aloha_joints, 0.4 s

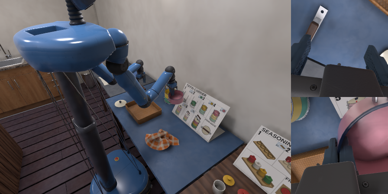R joints -2 20 97 -2 -109 22, 572 -207 1036, 15 -2 -99, -36 -93 -3, 7. L joints -3 26 79 0 -104 -79, 588 195 980, 0 1 -100, -99 -14 0, 94. Torso joints 807. Base. Camera -314 -830 1749, 56 61 -57, 70 -71 -6
[-0.044, 0.449, 1.375, -0.006, -1.821, -1.386, 1.00, -0.030, 0.352, 1.697, -0.030, -1.902, 0.386, 0.07, 0.807, 0.000, 0.000, 0.000]

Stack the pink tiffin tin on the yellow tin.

[-0.044, 0.448, 1.377, -0.005, -1.822, -1.385, 1.00, -0.081, 0.442, 1.723, 0.004, -1.984, -0.003, 0.01, 0.807, 0.000, 0.000, 0.000]
